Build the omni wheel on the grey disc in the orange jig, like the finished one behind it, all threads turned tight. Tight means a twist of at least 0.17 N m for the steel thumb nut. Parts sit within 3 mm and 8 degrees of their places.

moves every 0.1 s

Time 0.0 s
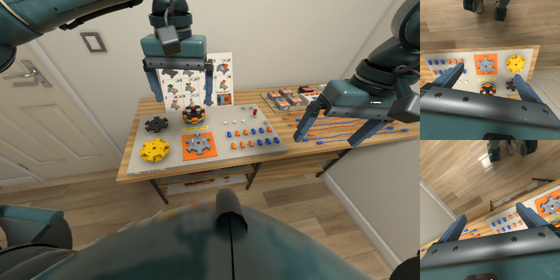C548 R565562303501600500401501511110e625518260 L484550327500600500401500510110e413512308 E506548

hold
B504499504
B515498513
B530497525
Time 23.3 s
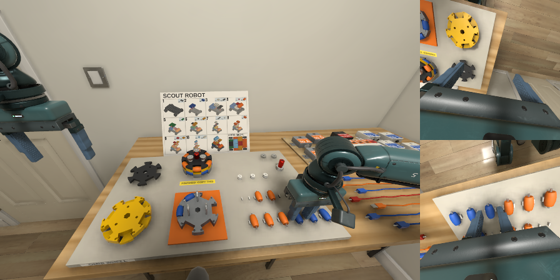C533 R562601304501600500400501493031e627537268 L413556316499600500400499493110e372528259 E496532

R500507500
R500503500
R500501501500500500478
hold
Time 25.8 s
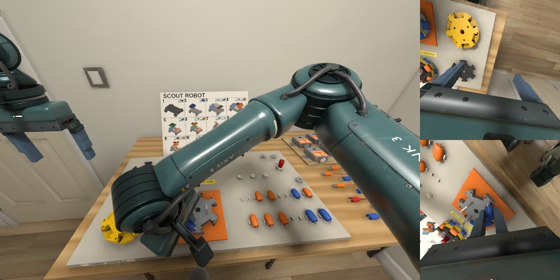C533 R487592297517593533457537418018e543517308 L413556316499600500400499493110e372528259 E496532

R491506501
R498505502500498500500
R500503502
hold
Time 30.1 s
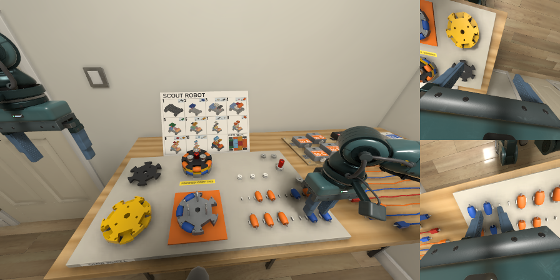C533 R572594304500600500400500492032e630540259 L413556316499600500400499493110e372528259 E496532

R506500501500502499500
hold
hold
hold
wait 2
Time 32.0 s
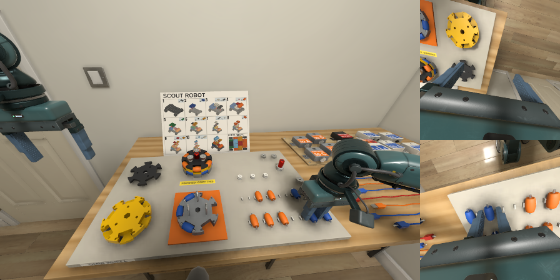C533 R572602305500600500400500492027e630541259 L413556316499600500400499493110e372528259 E496532

R499488501500502500500
R489483503499509499500
R477480505497518498500
R464486508495529497500
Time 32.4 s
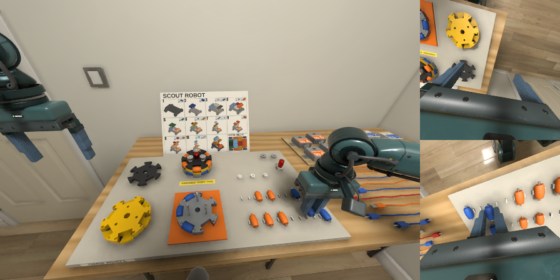C533 R568595307502600498400502506018e628538265 L413556316499600500400499493110e372528259 E496532

R455494511493537496500e467477556
R451499512492540496500
R450499512493541496500
R449499511493541496500
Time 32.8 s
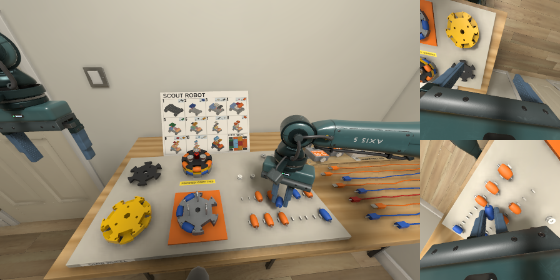C533 R547593312505599485420512559018e612530288 L413556316499600500400499493110e372528259 E496532

R449499511493541495500
R449499511493541495500e458492530
R449499512494542496500e459493525
R449498512494542496500e461497521
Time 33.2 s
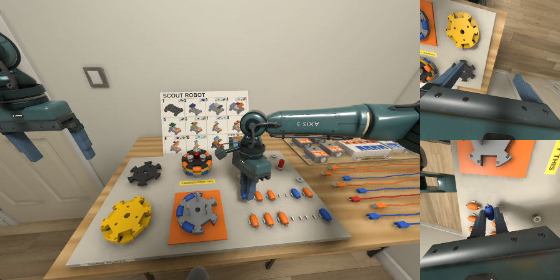C533 R525593317500597474471525592018e593527303 L413556316499600500400499493110e372528259 E496532

R450498512493540496500e461498518
R452499512493538496500
R457500511494535496500
R468501508496526497500
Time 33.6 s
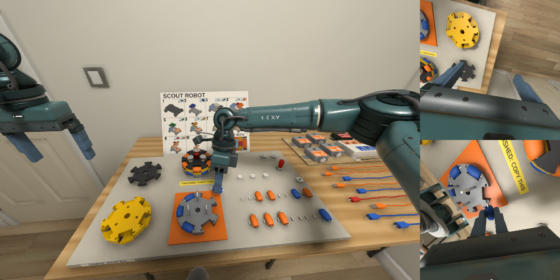C533 R505592322489594468527534590018e577527309 L413556316499600500400499493110e372528259 E496532

R479503505498517499500
R489505501499509500500
R496505499
R499503499
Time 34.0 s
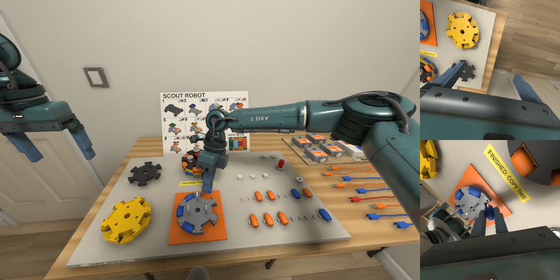C533 R498594323485593468542535584018e573528311 L413556316499600500400499493110e372528259 E496532

hold
hold
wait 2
R500504497
R499508495
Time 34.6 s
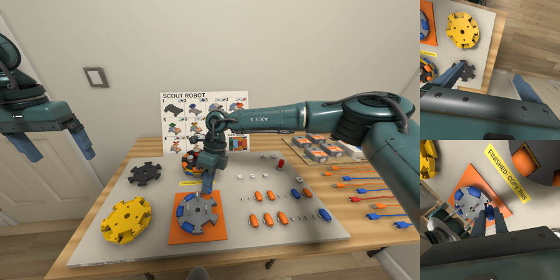C533 R498595323485594468541535584018e573528311 L413556316499600500400499493110e372528259 E496532

R498510495500500499500
R498510496
R499508498
R500506500
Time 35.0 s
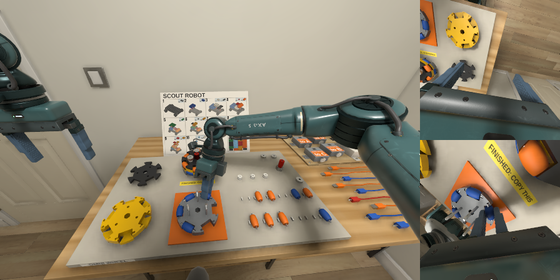C533 R498599321486594468542535584018e572530311 L413556316499600500400499493110e372528259 E496532

hold
hold
hold
R500500500500500500510
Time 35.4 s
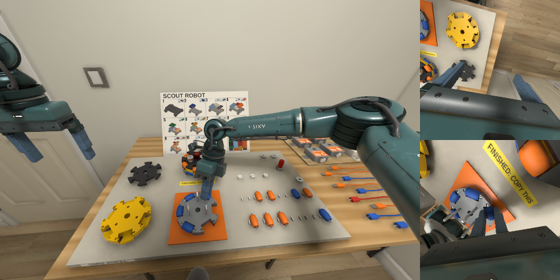C533 R498600321486594468542535584018e572530311 L413556316499600500400499493110e372528259 E496532

R500500500500500500505
hold
hold
R500497501
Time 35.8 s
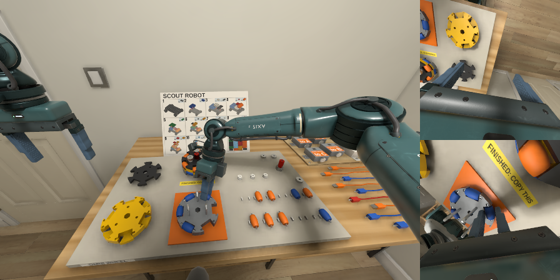C533 R498600321486594468542535584023e572530311 L413556316499600500400499493110e372528259 E496532

R501492503
R504484506500500500508
R507476508500501500500
R518478507501506498500e515484492
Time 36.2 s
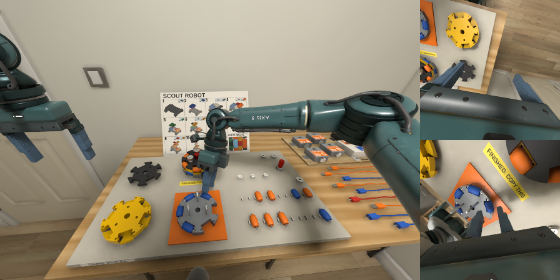C533 R500592324486594468543535583031e574528310 L413556316499600500400499493110e372528259 E496532

R535490504503514495500e530484487
R547500502504519494500e541487482
R551503501504521494500
R551503500504521494500
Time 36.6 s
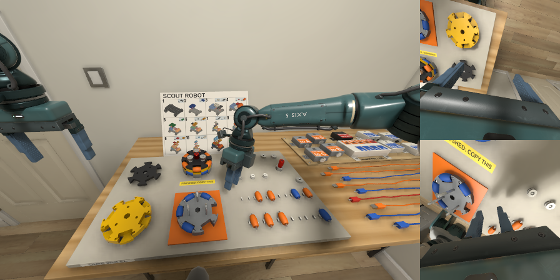C533 R520591325486597478568525569031e589522303 L413556316499600500400499493110e372528259 E496532

R551503500505521493500
R551503500505521493500
R552503500504521493500
R552504500504521493500e531498470
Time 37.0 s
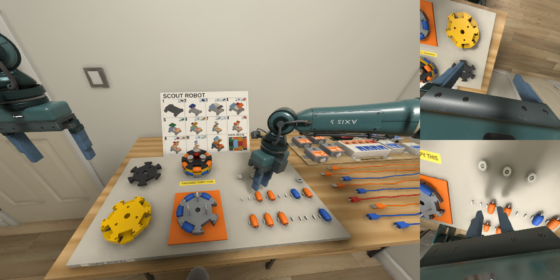C533 R543593324490599489588514545031e606521291 L413556316499600500400499493110e372528259 E496532

R552504500504520493500e530502469
R550502499504520494500e530514470
R548502499504519494500e527516471
R541503500503516494500e521515476
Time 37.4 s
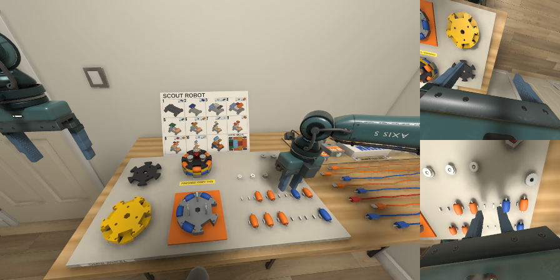C533 R564594324497600497598504518031e619525277 L413556316499600500400499493110e372528259 E496532

R530502500502512495500e514513483
R519501500501508497500e509511489
R511500500501504498500
R506500500501502499500
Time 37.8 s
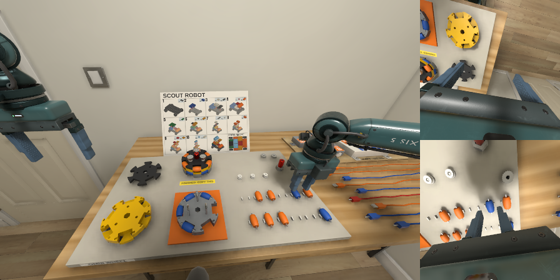C533 R571594323500600499600500507031e624530272 L413556316499600500400499493110e372528259 E496532

hold
hold
hold
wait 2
R499505501
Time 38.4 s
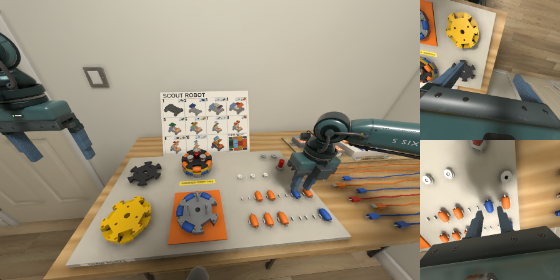C533 R572594324501600500600499507031e624530271 L413556316499600500400499493110e372528259 E496532

R499511502
R499515502
R500515501500499500500
R500512500
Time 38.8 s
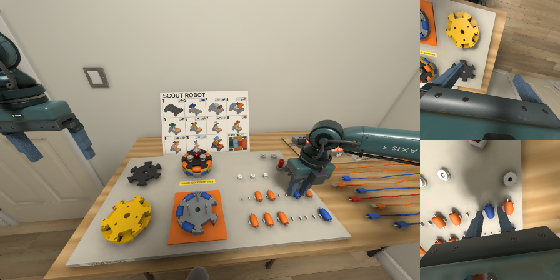C533 R571600324501600499600499508031e623531273 L413556316499600500400499493110e372528259 E496532

R500507500
R500503500
R500501500500500500478
hold
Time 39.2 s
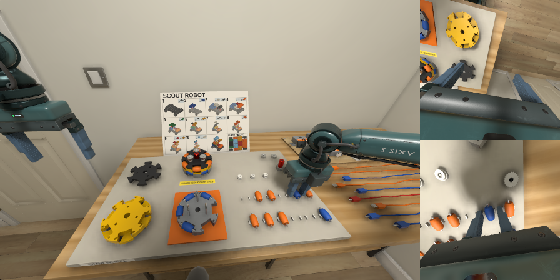C533 R571602324501600500600499508026e623532273 L413556316499600500400499493110e372528259 E496532

hold
hold
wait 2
R500499500
R500495500
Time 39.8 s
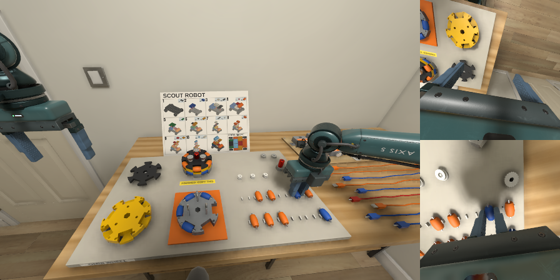C533 R571601324501600500600499508018e623532273 L413556316499600500400499493110e372528259 E496532

R498489499500499500500
R490482496502491499500
R479479492504482498500
R467486487505472497500
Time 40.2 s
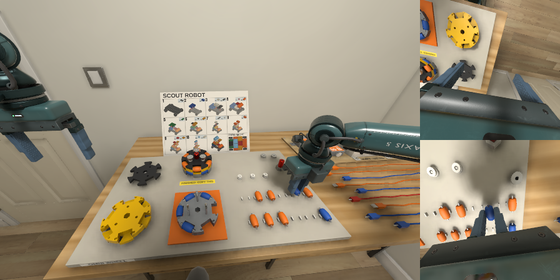C533 R567595322502600503598498521018e623529274 L413556316499600500400499493110e372528259 E496532

R458495483506464496500e485485518
R453499482507460496500e480484523
R452499482508459497500e477486524
R452500481507459497500e475487525
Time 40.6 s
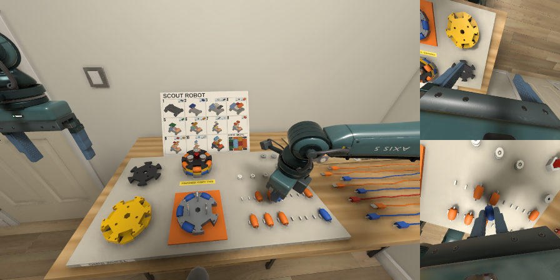C533 R547593315503599515570487570018e615523283 L413556316499600500400499493110e372528259 E496532

R452499481507460497500e471487526
R451499481507460497500e466487527
R451499481508459497500e462488526
R451499480508460497500e460490525
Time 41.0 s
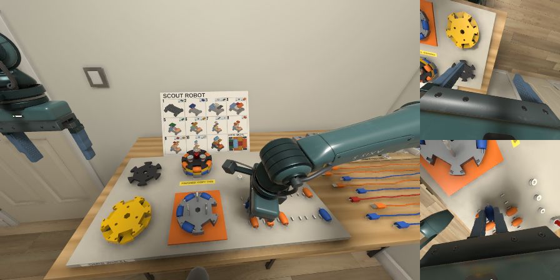C533 R526593307496596526515475596018e599517295 L413556316499600500400499493110e372528259 E496532

R451499480507461497500e457490522
R454498482506462497500e458490517
R459499484506466498500
R469501488505475499500
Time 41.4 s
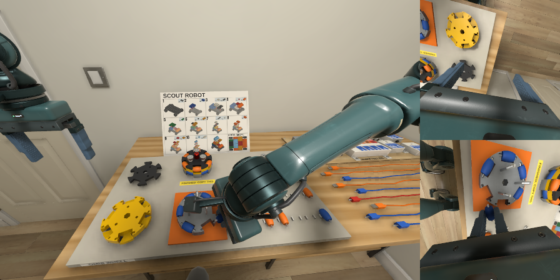C533 R506592300485594531461466585018e581513303 L413556316499600500400499493110e372528259 E496532

R480504493503484499500
R489505498501492499500
R496505501
hold
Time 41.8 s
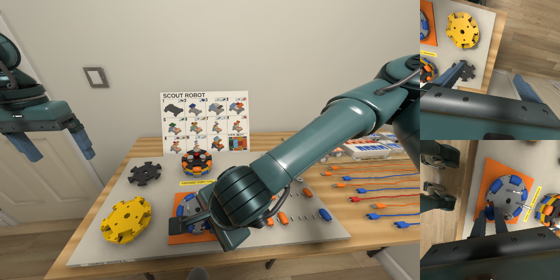C533 R500594298481593530447464577018e575514306 L413556316499600500400499493110e372528259 E496532

hold
R500500500
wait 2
R499504502
R497507503
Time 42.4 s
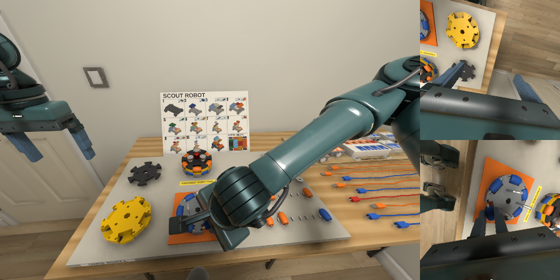C533 R500595298481593530448464578018e575515306 L413556316499600500400499493110e372528259 E496532

R497509503
R497509503
R499508501
R500505500
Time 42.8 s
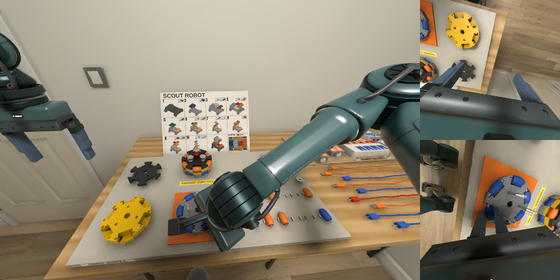C533 R499599300481593530448465578018e573517307 L413556316499600500400499493110e372528259 E496532

R500502500
R500501500500500501500
hold
hold
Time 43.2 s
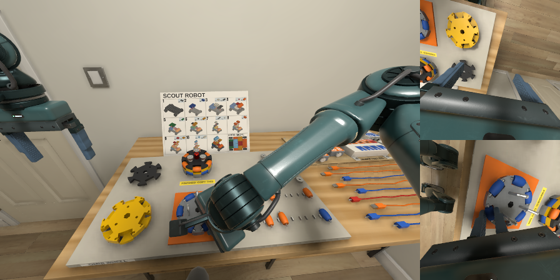C533 R499599300480593530448464578018e574518308 L413556316499600500400499493110e372528259 E496532

R500500500500500500510
R500500500500500500505
hold
hold
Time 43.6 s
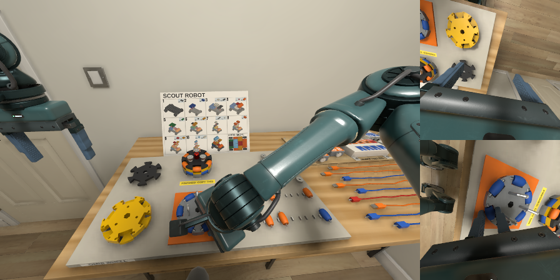C533 R499599300480593530448464578023e574518308 L413556316499600500400499493110e372528259 E496532

R500499500
R501494498
R504487496500500500509
R510479494499503499500
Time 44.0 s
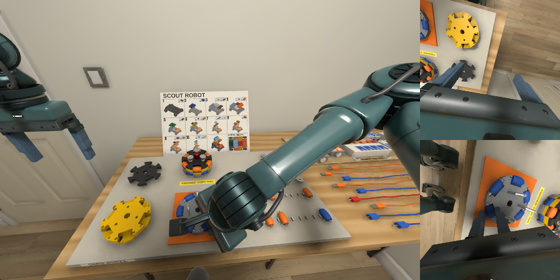C533 R500597299480593530448464578026e575516307 L413556316499600500400499493110e372528259 E496532

R518476493496508498500e519482487
R536486498488522497500e533491484
R554498503481536495500e546504482
R562504505479543495500e552512478
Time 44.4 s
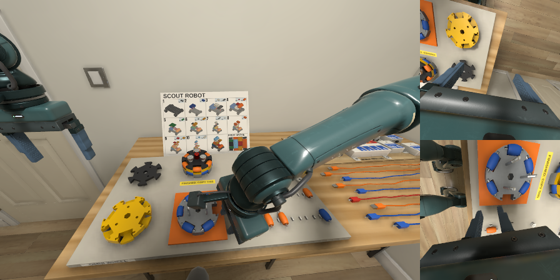C533 R515591298492598519475480595032e589513300 L413556316499600500400499493110e372528259 E496532

R561504505482544496500e554514472
R558503506488543498500e550517467
R556503507494541499500e547517462
R555503508498540499500e544518458
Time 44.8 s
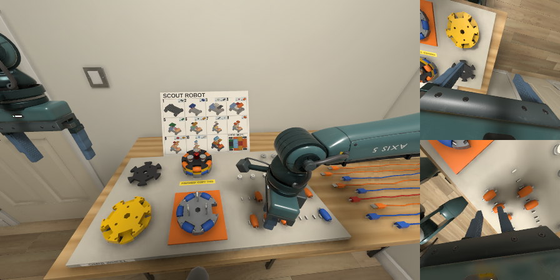C533 R540592299500600501537499593032e611520285 L413556316499600500400499493110e372528259 E496532

R555503509499540499500e540522455
R555504510500541499500
R555504509501541499500
R553503509501539499500
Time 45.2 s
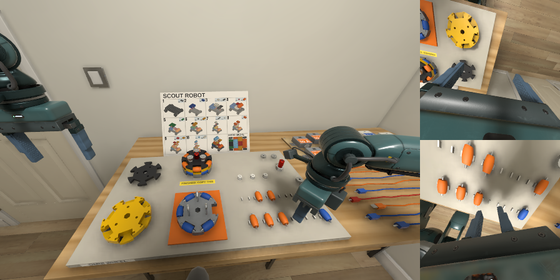C533 R563593302500600500584500555032e627532264 L413556316499600500400499493110e372528259 E496532

R550502508500536499500
R541502506500529499500
R530502505500522499500
R518501504500514499500
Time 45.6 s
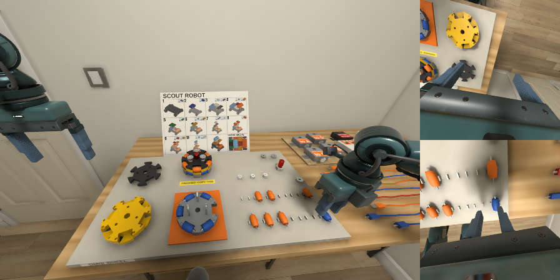C533 R580594305499600499599501514032e632541251 L413556316499600500400499493110e372528259 E496532

R510501503500507499500
R505500501501503499500
hold
hold
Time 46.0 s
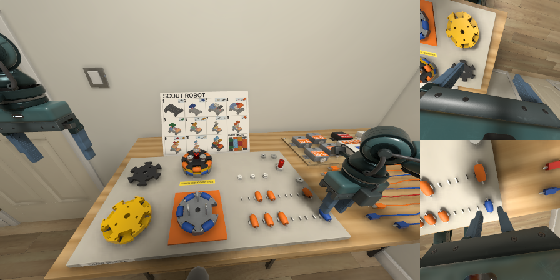C533 R583594305500600500600500507032e632543249 L413556316499600500400499493110e372528259 E496532

hold
hold
R500505502
R499511503
R499515502499501500500
